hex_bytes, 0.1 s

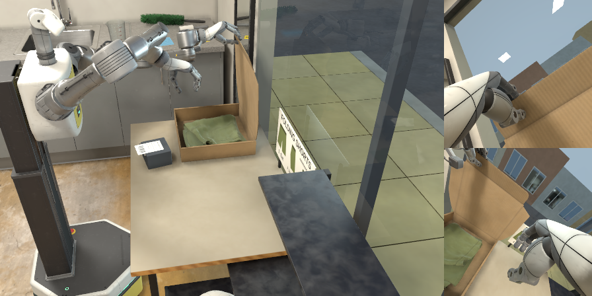R -140 756 1515, 17 98 3, 97 -17 16, 45, tips 14 20 134, 25 82 135, 6 82 135, -11 82 131. L 67 689 1862, 84 52 15, -51 85 -10, 3, tips 17 -41 134, 26 -62 136, 6 -57 136, -11 -60 132. Base. Camera 1139, 0 57 82, 100 0 0

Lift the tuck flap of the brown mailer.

8047FF7FF8008008009078008008008008008008008008008008008007FF80B7FE82A7FF807FFF800800800800800800800800800800800800800800800
